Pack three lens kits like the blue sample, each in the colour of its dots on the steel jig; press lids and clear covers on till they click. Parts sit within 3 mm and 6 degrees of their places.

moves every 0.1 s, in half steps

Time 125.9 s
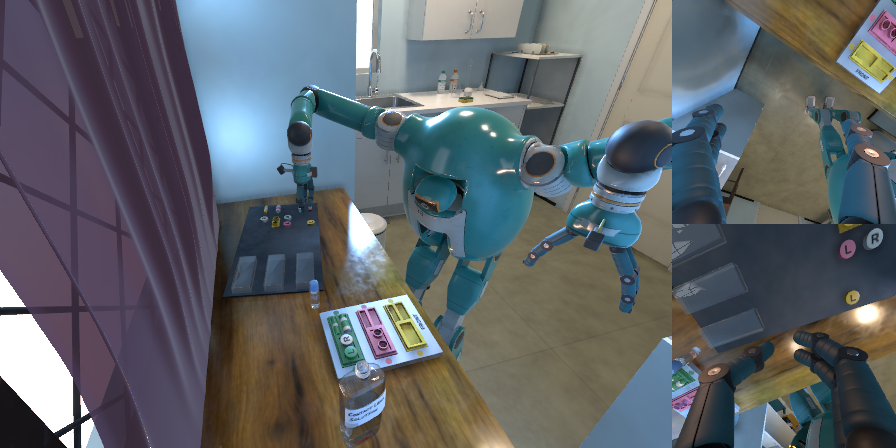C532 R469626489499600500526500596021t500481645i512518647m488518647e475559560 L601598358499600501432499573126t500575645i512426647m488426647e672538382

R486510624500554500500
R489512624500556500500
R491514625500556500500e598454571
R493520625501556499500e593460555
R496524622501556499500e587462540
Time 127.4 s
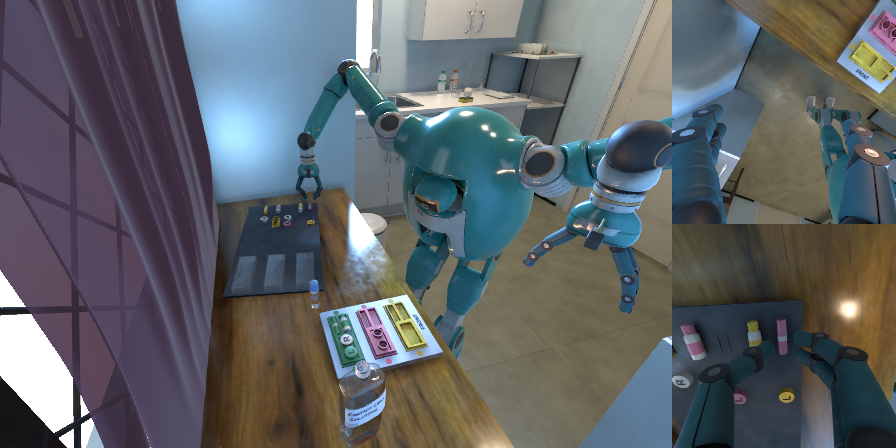C532 R467655561500600501600500508021t500481645i512518647m488518647e510540585 L601598358500600501432499573126t500575645i512426647m488426647e672538382

hold
hold
hold
R500510500
R500522500
R499530501
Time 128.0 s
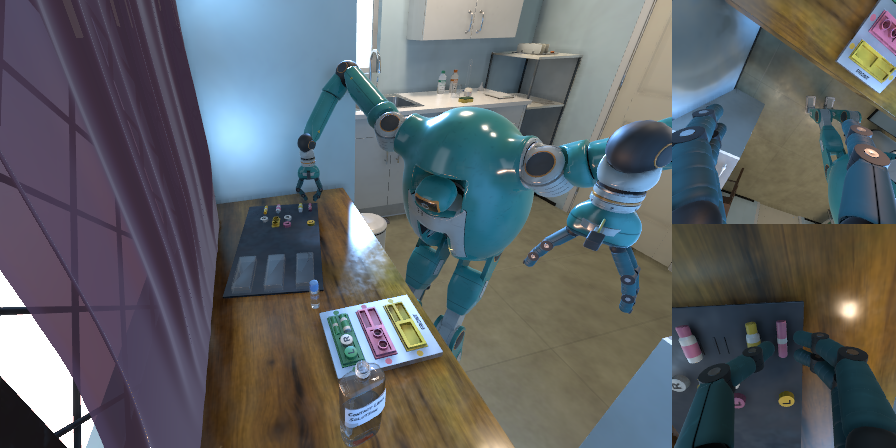C532 R467658561500600501600500508021t500481645i512518647m488518647e508541584 L601598358500600501432499573126t500575645i512426647m488426647e672538382

R499532501
R500534500
R499532499
R500522500
R500510500t500504500i500496500m500495500
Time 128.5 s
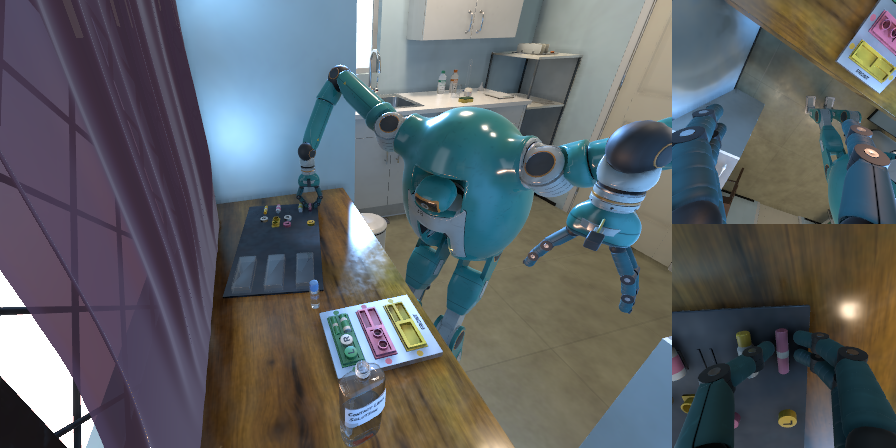C532 R467666561500600501600500508021t500481645i512518647m488518647e502545582 L601598358500600501432499573126t500575645i512426647m488426647e672538382

R500504500i500495500
Rt500505500m500495500
Rt500499500i500495500m500494500
Ri500495500
Rt500499500i500495500
